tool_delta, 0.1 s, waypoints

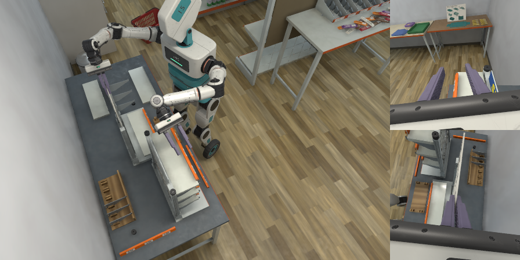R -492 1182 1016, 19 89 -42, -91 0 -42, 4. L -62 1155 635, 49 47 -73, -83 0 -56, 54. Base. Camera 1709, -1 84 54, 100 1 0

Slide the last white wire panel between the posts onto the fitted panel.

R468501559500500500496 L500500500500500500500 B500500500
